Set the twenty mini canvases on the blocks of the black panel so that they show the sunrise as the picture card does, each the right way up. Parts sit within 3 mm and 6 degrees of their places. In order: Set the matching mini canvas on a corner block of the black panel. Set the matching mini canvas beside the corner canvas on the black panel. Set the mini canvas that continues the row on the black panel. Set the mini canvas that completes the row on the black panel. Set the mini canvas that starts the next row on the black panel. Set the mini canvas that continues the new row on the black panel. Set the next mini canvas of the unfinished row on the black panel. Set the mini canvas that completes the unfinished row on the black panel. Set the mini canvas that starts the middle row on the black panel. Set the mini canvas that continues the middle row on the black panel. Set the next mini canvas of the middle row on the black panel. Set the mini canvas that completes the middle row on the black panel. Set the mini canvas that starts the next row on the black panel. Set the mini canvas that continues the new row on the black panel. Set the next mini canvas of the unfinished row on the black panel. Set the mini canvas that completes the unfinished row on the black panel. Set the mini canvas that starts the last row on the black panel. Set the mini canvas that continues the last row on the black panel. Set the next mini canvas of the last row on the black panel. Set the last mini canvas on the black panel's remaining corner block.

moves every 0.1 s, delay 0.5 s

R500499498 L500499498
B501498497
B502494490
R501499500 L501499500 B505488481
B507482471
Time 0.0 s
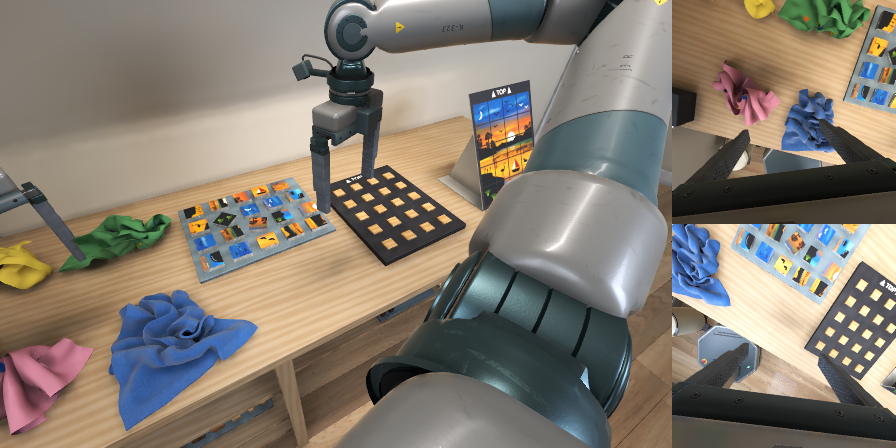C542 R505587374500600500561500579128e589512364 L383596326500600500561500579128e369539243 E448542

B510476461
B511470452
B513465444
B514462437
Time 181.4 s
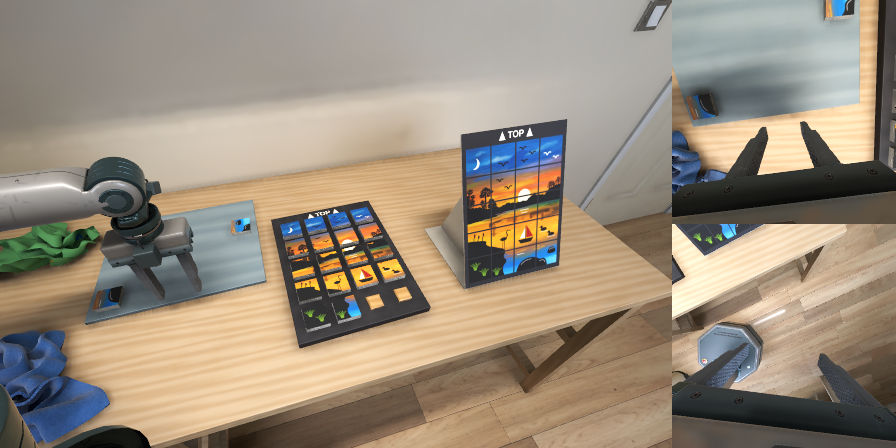C544 R635586280500600500596500471128e655511197 L416637345500600499596500529060e347557301 E517544

L449514502
L461513501
L477509500
hold
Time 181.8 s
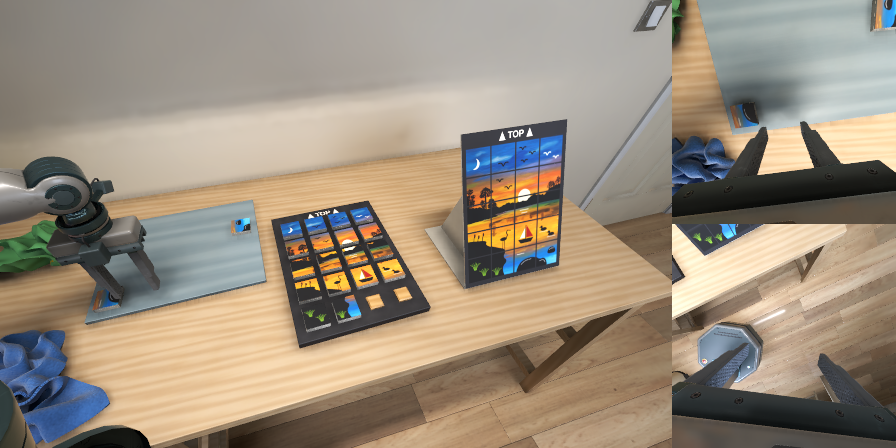C544 R635586280500600500596500471128e655511197 L393638347500600499596500529060e341551285 E517544

hold
hold
L499499499
hold
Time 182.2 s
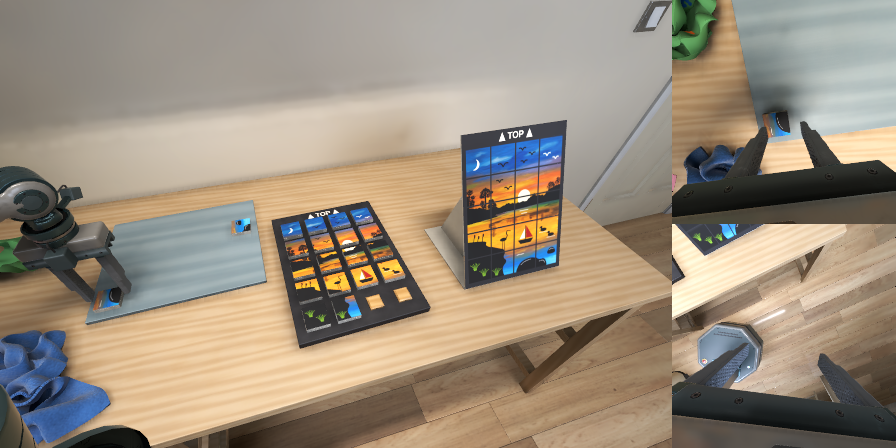C544 R635587280500600500596500471128e655511197 L377643347500600499596500529060e339550277 E517544

L499503500500501500500
L498509500
L497513500
L497514499
L498512499
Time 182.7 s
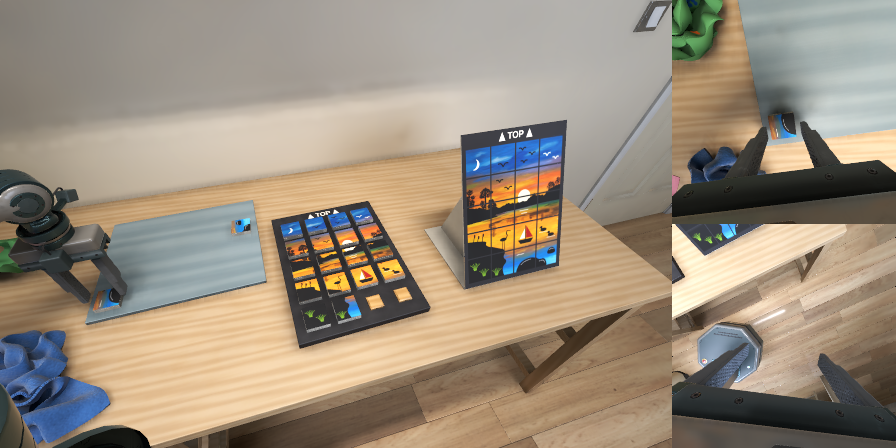C544 R635587280500600500596500471128e655511197 L375643347500600500596500529060e339549276 E517544

L500508499
L500505499
L500502499
hold
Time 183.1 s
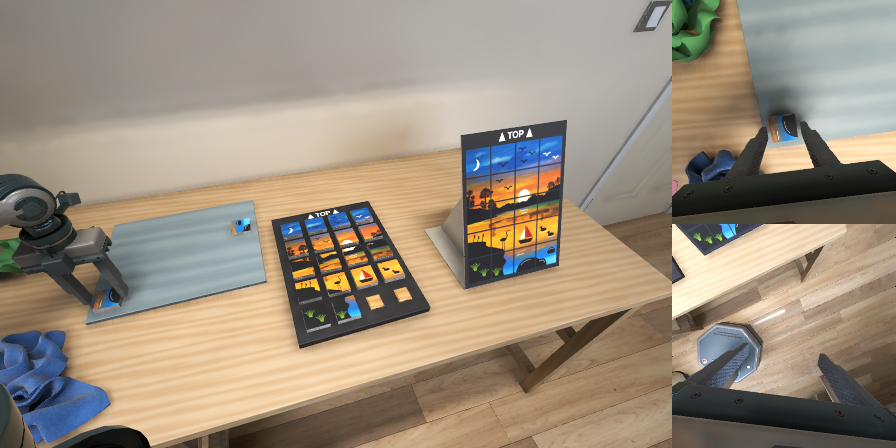C544 R635587280500600500596500471128e655511197 L375646348500600499596500529060e339550276 E517544

hold
L500499499500500500485
hold
L500499499500500500493
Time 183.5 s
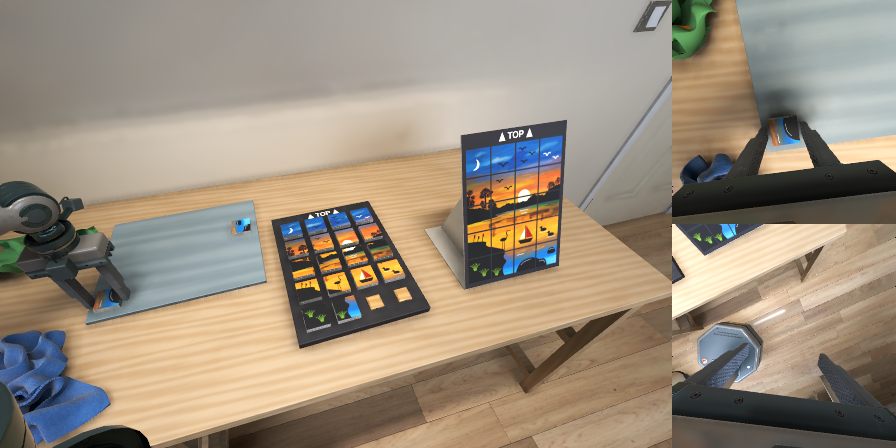C544 R635587280500600500596500471128e655511197 L374649347500600499596500529060e339550277 E517544

hold
L500495500
L500489500501500500504
L503482499501501500500
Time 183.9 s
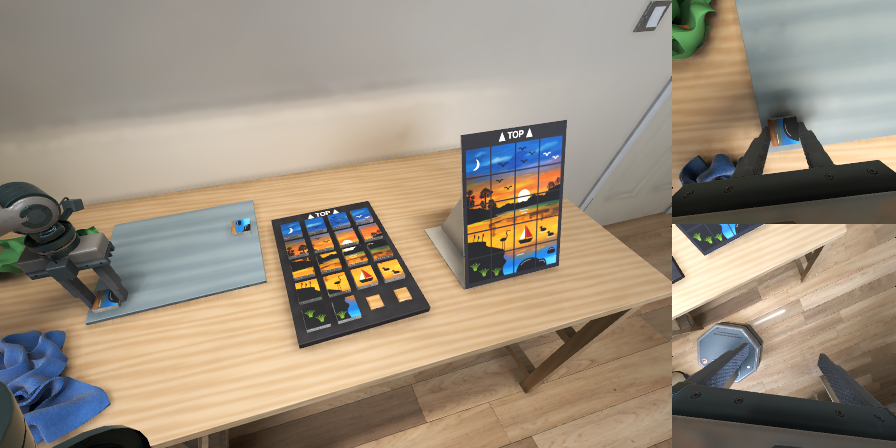C544 R635587280500600500596500471128e655511197 L374649347500600499596500529050e339550277 E517544

L508476499500502500500
L518474499500506500500
L533474499500510500500
L548479498500515500500
L561486498500518500500
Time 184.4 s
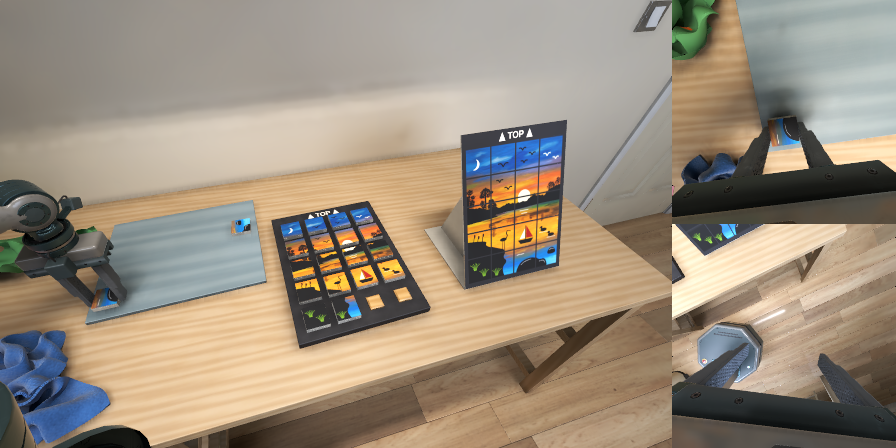C544 R635587280500600500596500471128e655511197 L374648347500600500596500528049e339550277 E517544

L569492497499521500500
L573496498499522500500
L574498498500523500500
L574499498500523499500
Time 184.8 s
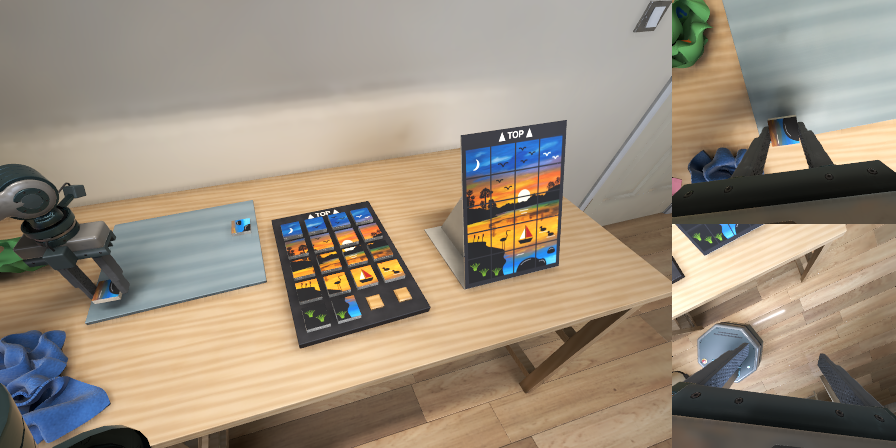C544 R635587280500600500596500471128e655511198 L381640348500600500598500522049e339549277 E517544

L574499497500523499500
L574499497500523499500e533518561
L575500497500523499500e540517564
L574499498500523500500
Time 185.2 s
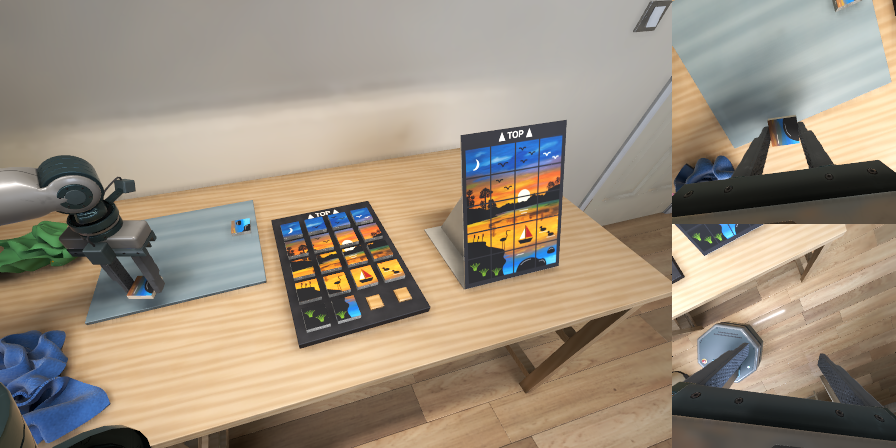C544 R635587280500600500596500471128e655511197 L403637347499600500600501499049e342553288 E517544

L574499498500523500500
L574499498500523500500
L575499497500523499500
L575499498500523499500
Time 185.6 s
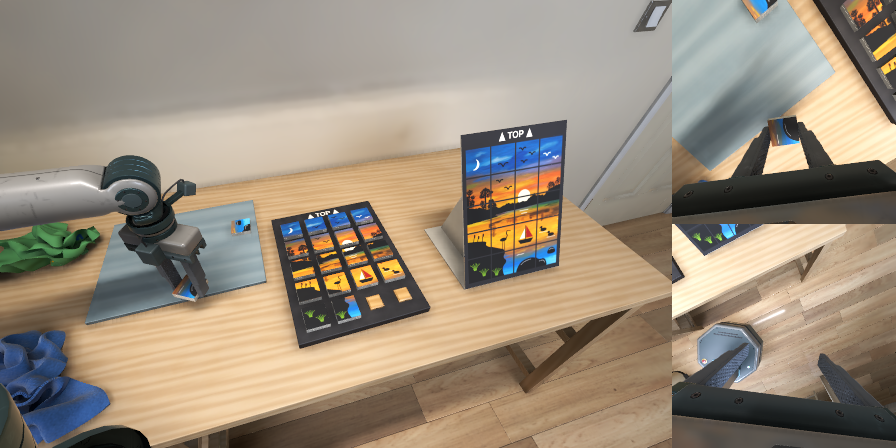C544 R635587280500600500596500471128e655511197 L427637347500600500596500473049e350559306 E517544

L574499498500523499500e570510551
L574499498500523499500
L574499497500523499500
L574499497500523499500
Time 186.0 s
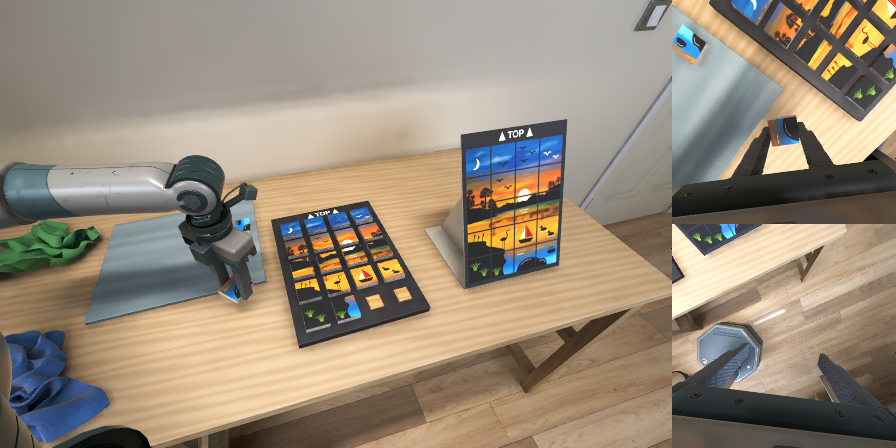C544 R634586279500600500596500471128e655511197 L450637346499600500586501450049e365565327 E517544

L574499497501523499500
L574501498501523499500
L572503498501522499500
L568507498500521500500
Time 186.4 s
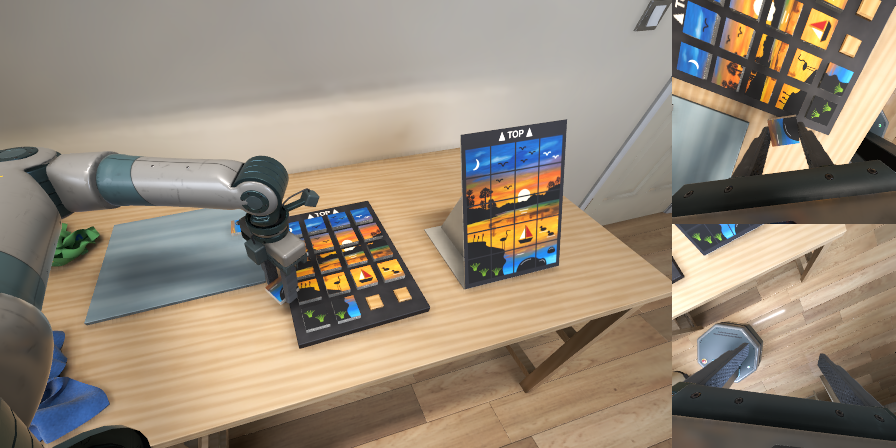C544 R634587279500600500596500471128e654511197 L474637346499600499571500429049e387569344 E517544

L559509498500518500500e562505510
L547510498500515499500e548503506
L532507498501510499500e533502503
L518504499
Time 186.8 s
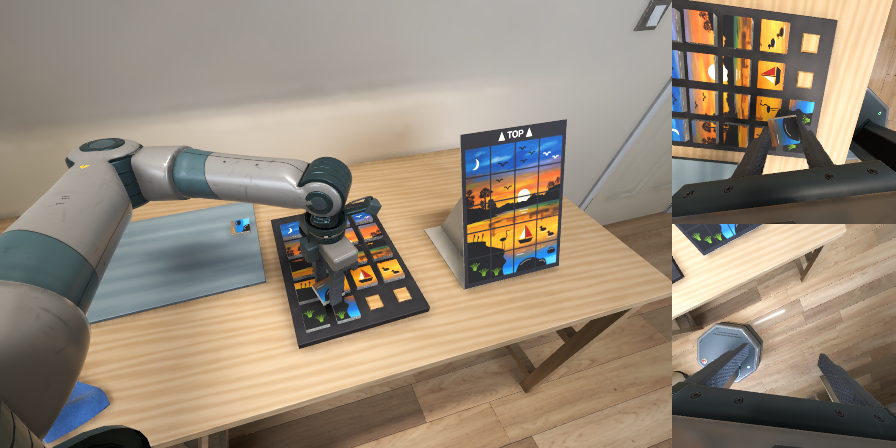C544 R634587279500600500596500471128e654511197 L498638346500600500550500413049e411571355 E517544

L507501499
hold
hold
L499505500
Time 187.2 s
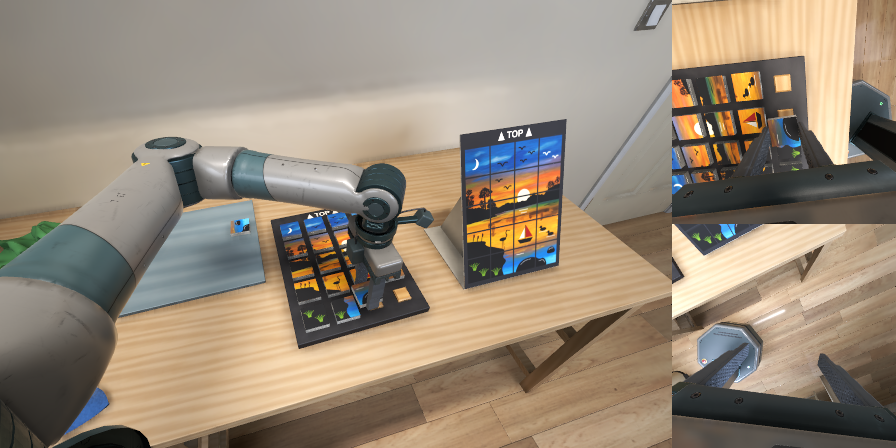C544 R634587279500600500596500471128e654511197 L517640345499600499532500405049e432573359 E517544

L499511500
L498514500
L498513500
L498510500
L499507500
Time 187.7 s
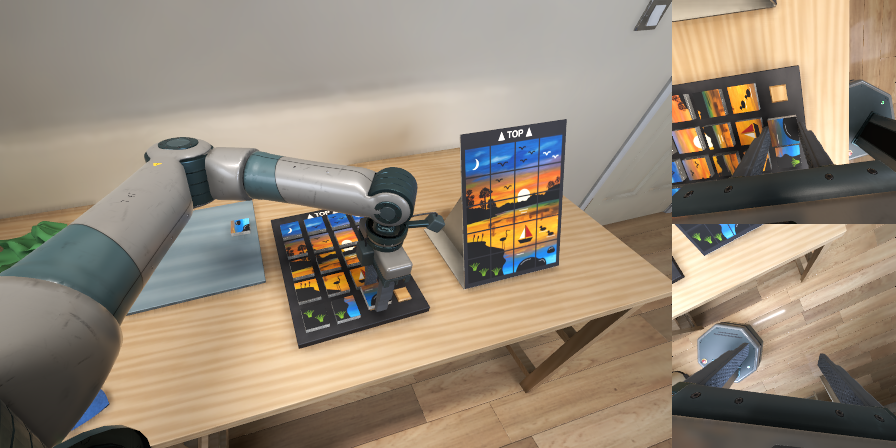C544 R634587279500600500596500471128e654511197 L520641345500600500529500404049e437573360 E517544

L499505499
L499503499500500500510
L499501499500500500505
hold
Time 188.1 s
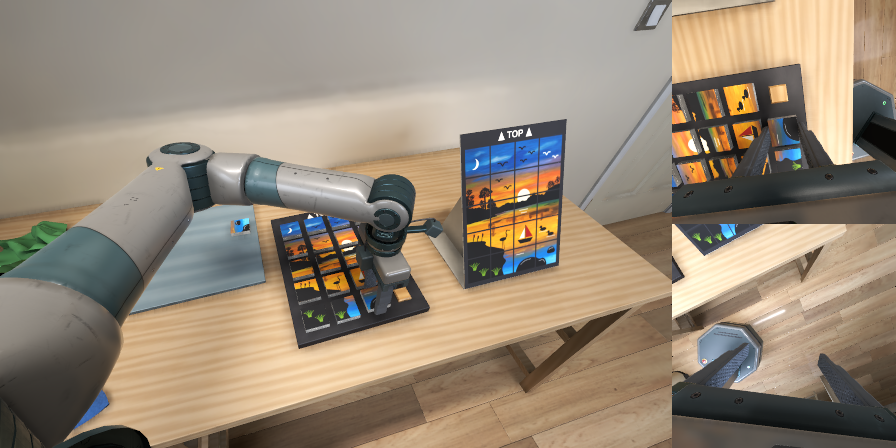C544 R634587279500600500596500471128e654511197 L520645345499600500529500404049e436576359 E517544

hold
hold
L499493499
L498486500
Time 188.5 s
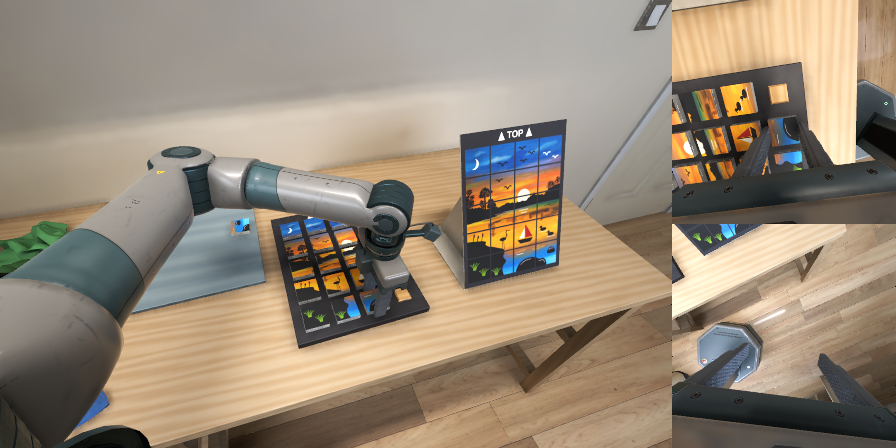C544 R634587279500600500596500471128e654511197 L520647345500600500529500404049e436577359 E517544

L495479503
L489477507
L477477515
L466481522500501500506
L455486530
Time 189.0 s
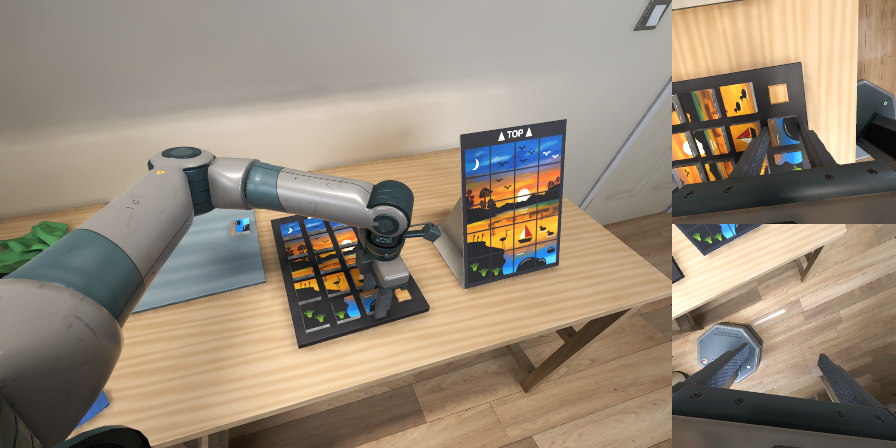C544 R634587279500600500596500471128e654511197 L520647345499600500529500404054e436577359 E517544

L448492534
L443496537500501500500
L441498539500501500500e444491486
L441499539e449490485
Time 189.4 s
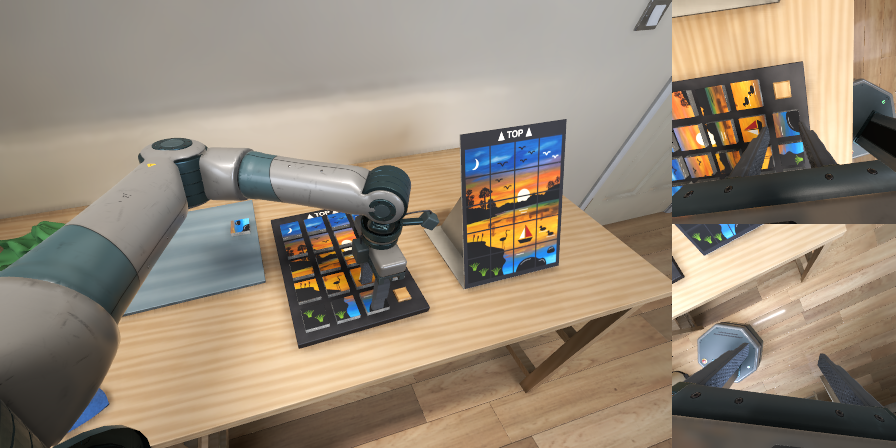C544 R634587279500600500596500471128e654511197 L517641347500600500529500404054e433573360 E517544

L441499539500501500500
L441499539
L441499539501502500500
L441499539
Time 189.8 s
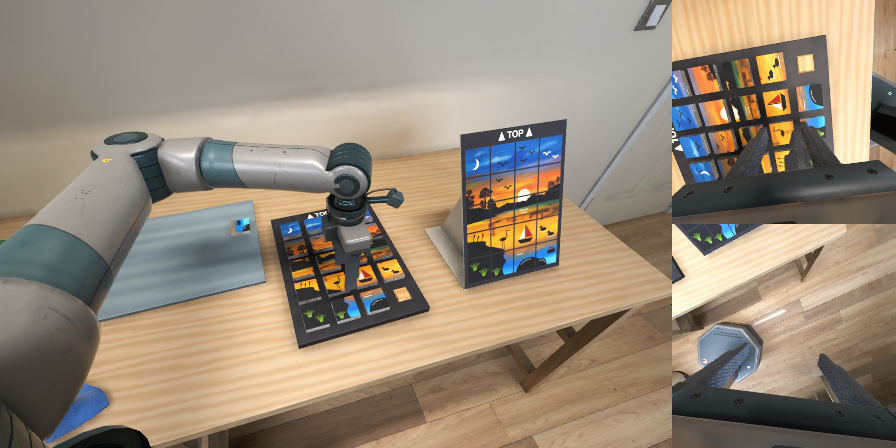C544 R634587279500600500596500471128e654511197 L502637358500600500528500404060e417570357 E517544

L441500539
L441499539500501500500
L441499539e474493485
L441501539500501500500
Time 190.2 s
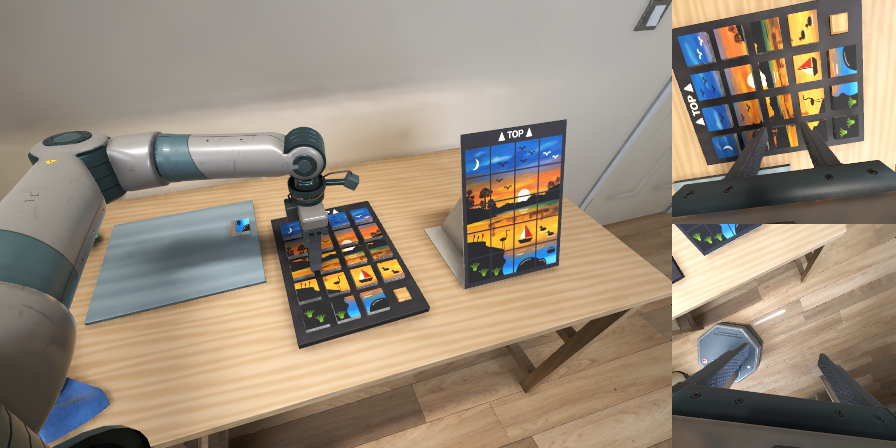C544 R634587279499600500596500471128e654511197 L484637370500600499527499404060e401567352 E517544

L442504539501501501500
L445508537501501501500
L450512534
L459514527501501500500
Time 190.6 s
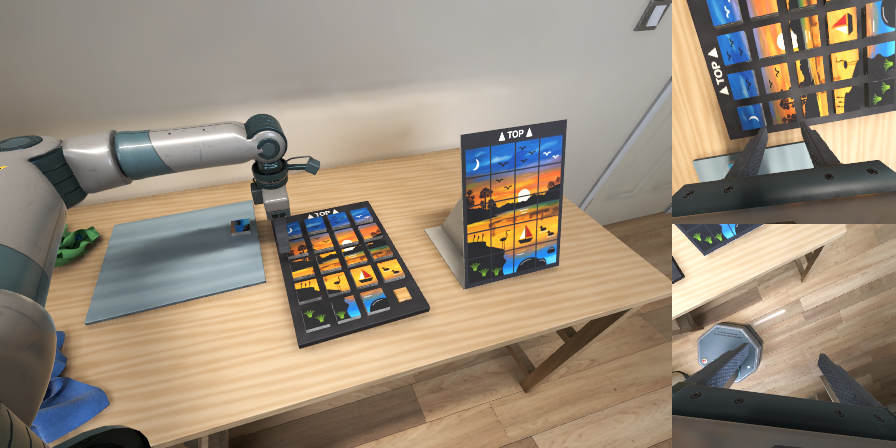C544 R634587279500600500596500471128e655511197 L465637383500600500525500403060e389565346 E517544

L468513520
L480508512
hold
hold
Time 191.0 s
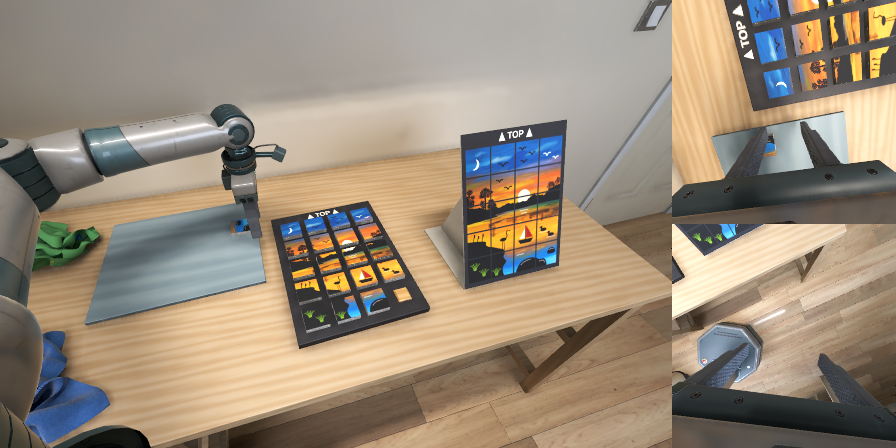C544 R634587279500600500596500471128e655511197 L447639396500600499524499403060e382564341 E517544

L499500500
hold
hold
hold
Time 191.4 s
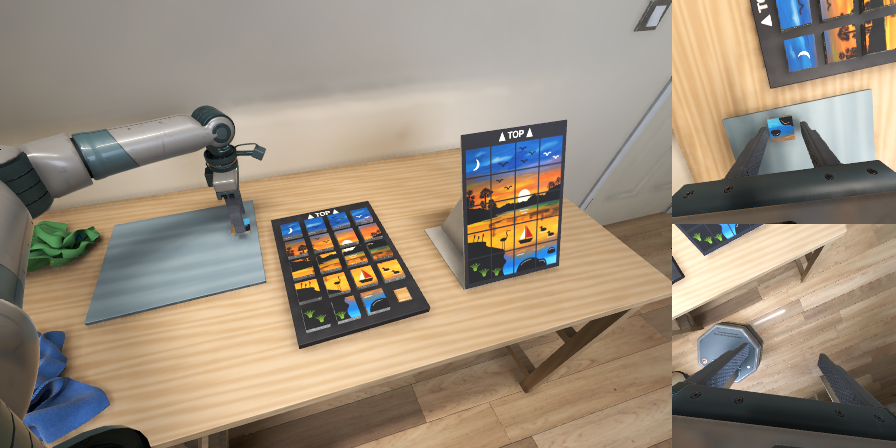C544 R634587279500600500596500471128e655511197 L435643403500600499523499403060e380566340 E517544

hold
L501499499
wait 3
L500505499
L500511499
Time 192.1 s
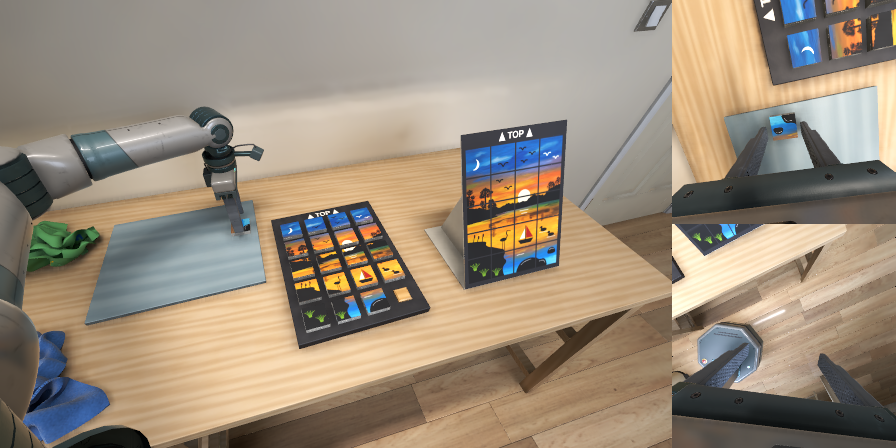C544 R634587279500600500596500471128e655511197 L434643404500600500523500403060e380566339 E517544

L499515499
L499514499
L499510499
L500506499
L500503499
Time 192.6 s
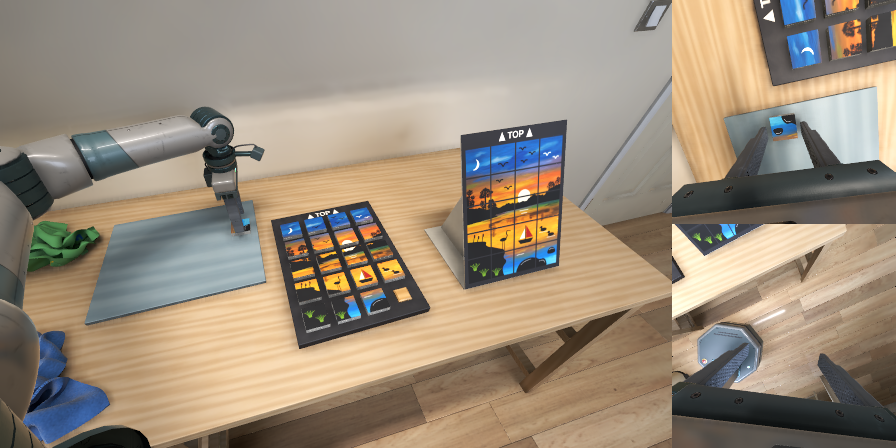C544 R634587279500600500596500471128e655511197 L435644404500600500523500403060e380566340 E517544

hold
hold
L499499500500500500485
Le502497502
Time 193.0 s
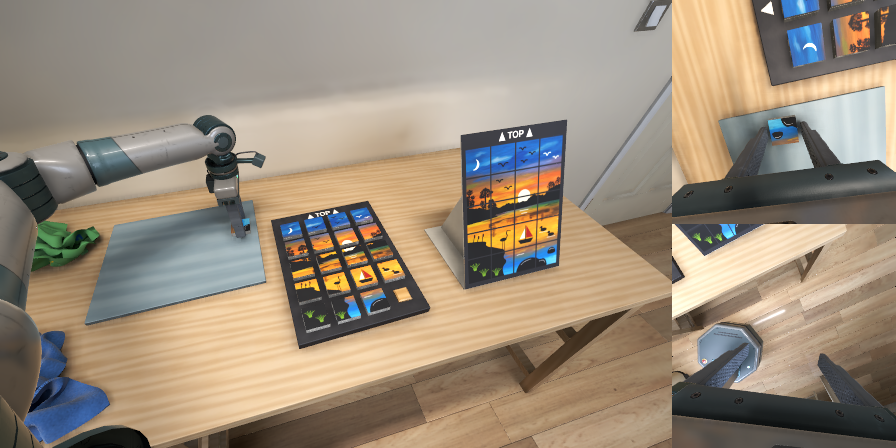C544 R634587279500600500596500471128e655511197 L435648404500600500523500403060e380568340 E517544

hold
L500499499500500500493
L500498499
L500492499
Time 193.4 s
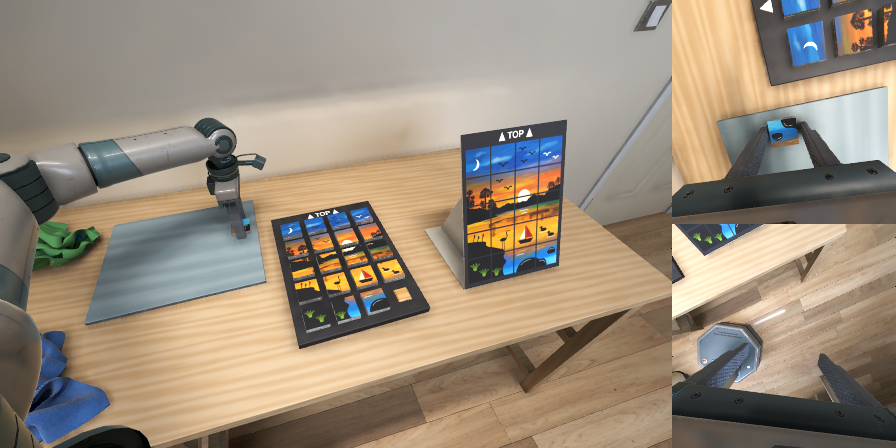C544 R634587279500600500596500471128e655511197 L435649404500600500523500403060e380569340 E517544

L500485499500500500504
L503479497500501500500
L509475494500504500500
L521474488500509500500
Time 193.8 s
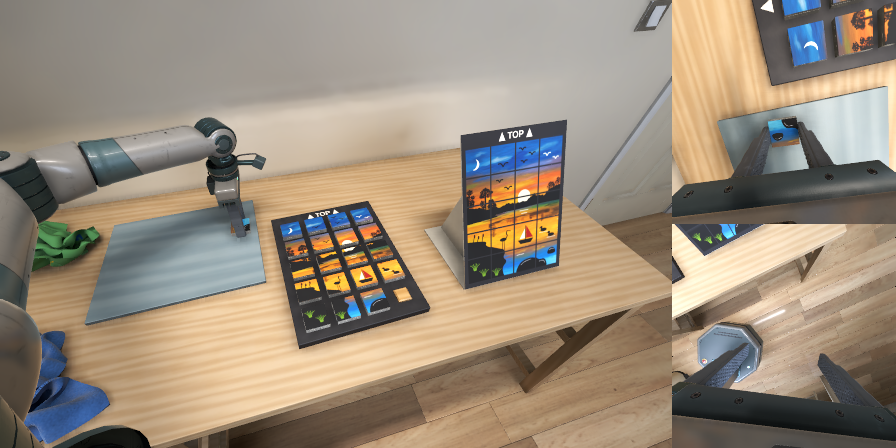C544 R634587279500600500596500471128e655511197 L435649404500600500523500403049e380568340 E517544

L533476481500514500500
L545482475500519500500
L554488470500523500500e520498514
L559494467500526500500e524499516
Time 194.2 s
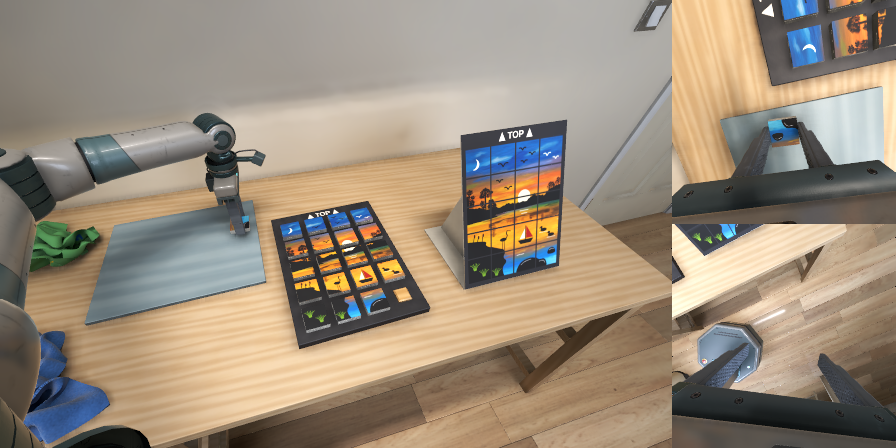C544 R634587279500600500596500471128e655511197 L435646404500600500523500403049e380566340 E517544

L561497466499527500500e530500519
L561499466499527500500e532501519
L561499465499526500500
L562499465500526499500
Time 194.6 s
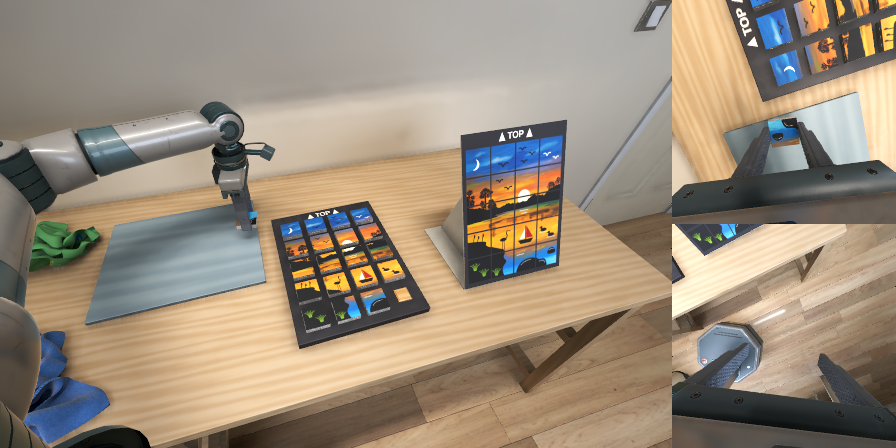C544 R634587279500600500596500471128e655511197 L444639399500600500510500401049e382564341 E517544

L562499465500527499500
L561500465500527499500
L561500466500527500500
L561499466500526500500e550503517
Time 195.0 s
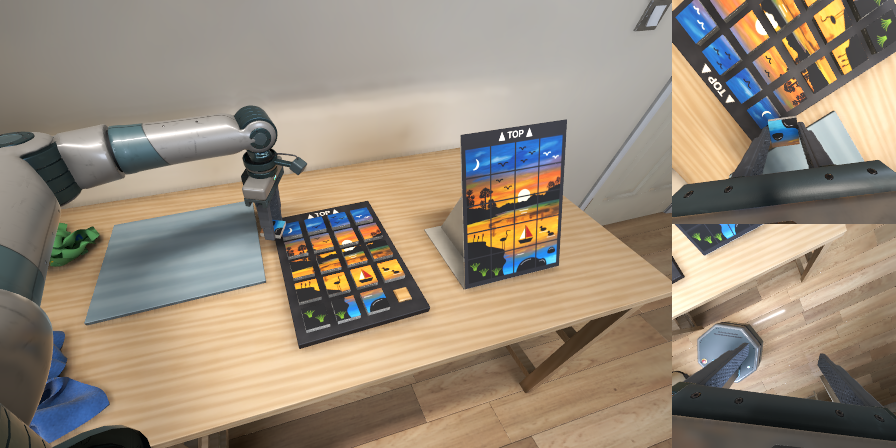C544 R634587279500600500596500471128e655511197 L463637389499600500481500402049e390564347 E517544

L562499466499526500500e553502516
L562499465499526499500e556501514
L561500465500527499500
L561500466500527499500
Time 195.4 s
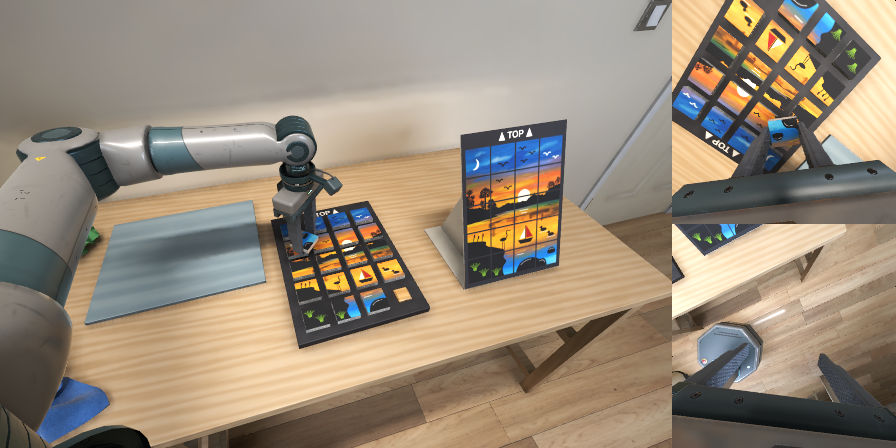C544 R634587279500600500596500471128e654511197 L483637378500600500453500412049e402565353 E517544

L560502466500527499500
L558505468500525500500
L553508470500523500500
L544509475500519499500
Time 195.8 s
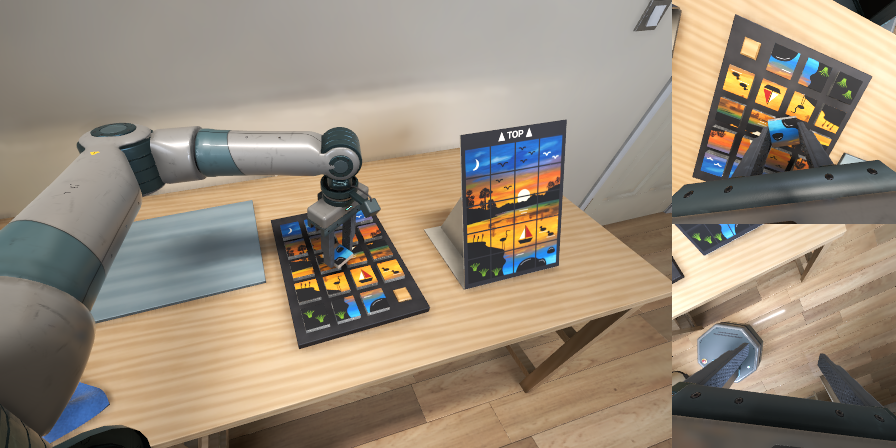C544 R634587279500600500596500471128e654511197 L503637367499600500430499429049e419566358 E517544

L533508480500515499500
L520506488
hold
hold
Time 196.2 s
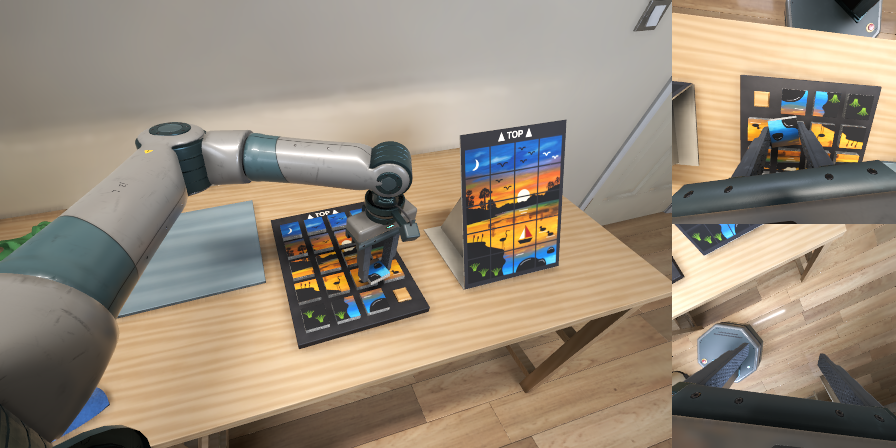C544 R634587279500600500596500471128e654511197 L523638357500600500412500453049e438568361 E517544

L500499499
hold
hold
hold
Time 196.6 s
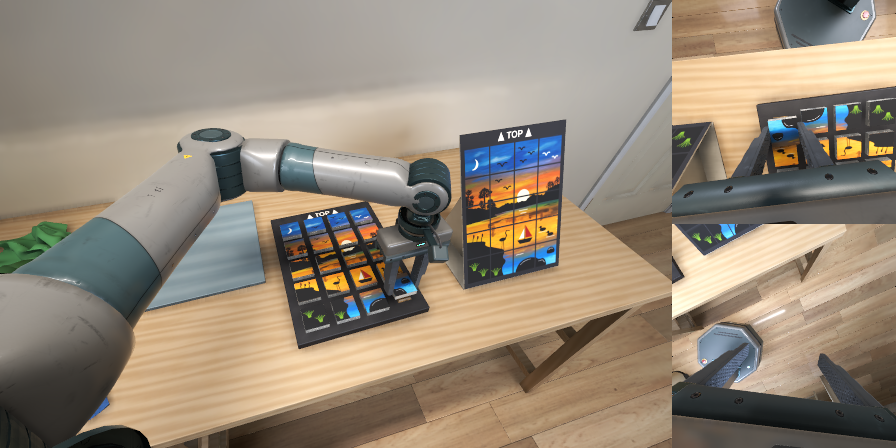C544 R634587279500600500596500471128e654511197 L535641350500600500405500470049e451570360 E517544

hold
hold
L498499500
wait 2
L499505499
L499510499
L499514499
L499513500
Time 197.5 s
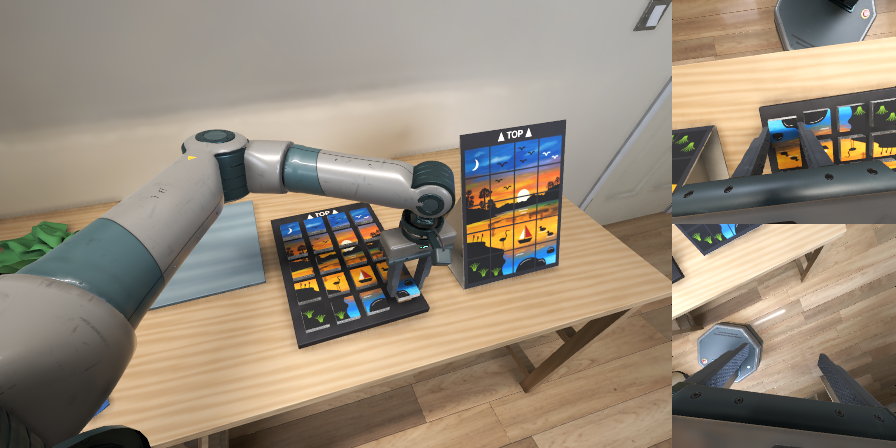C544 R634587279500600500596500471128e654511197 L536642350500600500404500471049e452570360 E517544

L499510500
L499507499
L499505499
L499504499500500500510
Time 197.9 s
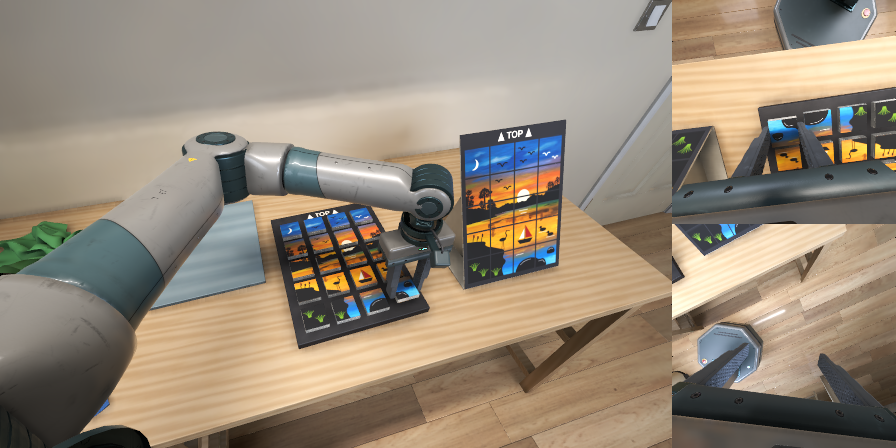C544 R634587279500600500596500471128e654511197 L536644350500600500404500471049e451571360 E517544

L499502500500500500504
L499498500
L499492499
L499485499e502489502
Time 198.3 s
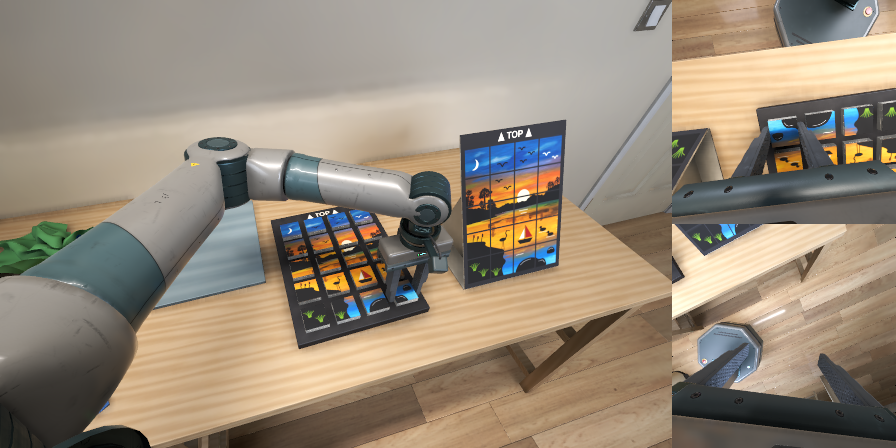C544 R634587279500600500596500471128e654511197 L536647350500600500404500471049e452573360 E517544

L498477500
L497469503
L494456510
L490445519
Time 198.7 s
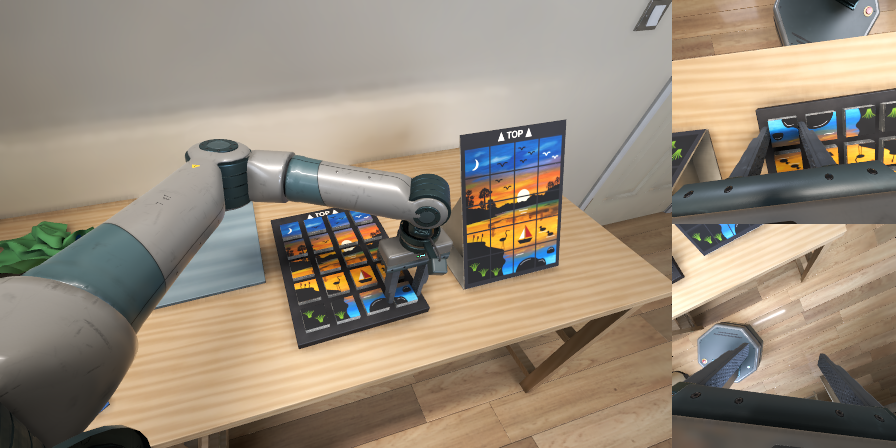C544 R634587279500600500596500471128e654511197 L536648350500600500404500471053e452574359 E517544

L484441531
L479445541
L475454550
L473465555
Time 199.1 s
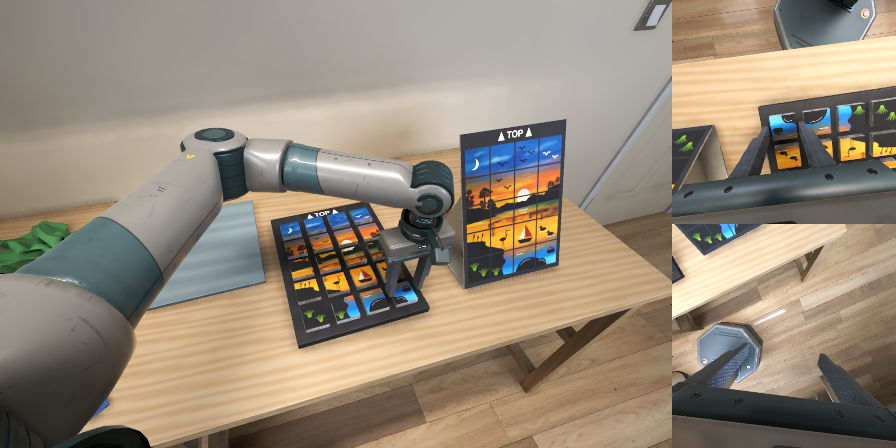C544 R634587279500600500596500471128e654511197 L536640350500600500404500471053e451569360 E517544

L475477550
L480487540
L488494524
L493497512
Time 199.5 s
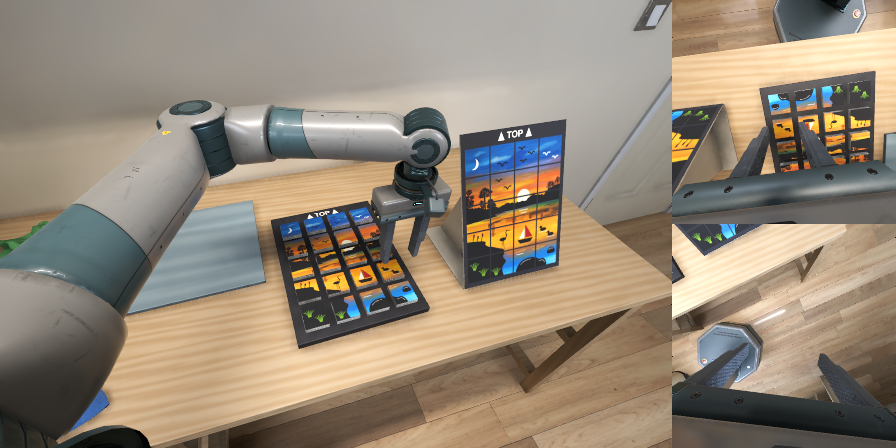C544 R634587279500600500596500471128e654511197 L531622361500600500404500471053e447559362 E517544

hold
hold
hold
hold
